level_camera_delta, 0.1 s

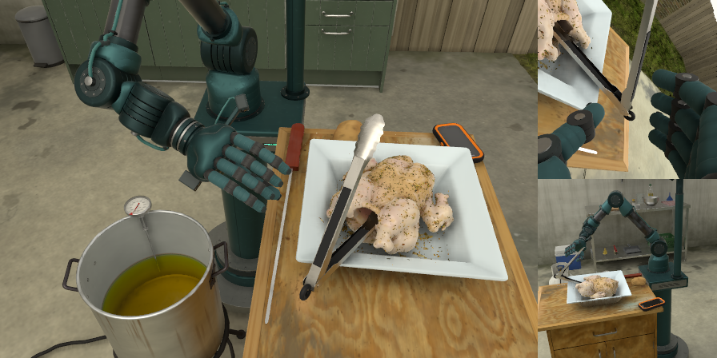R -16 487 513, 82 31 -48, -5 -80 -60, 44, tips 0 -32 144, 35 30 146, 12 30 146, -12 30 146, -35 30 146. Camera 1534, -2 67 74, 100 3 0

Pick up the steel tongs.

R520507491499509485501t500499500i500500500m500500500r500500500l500500500
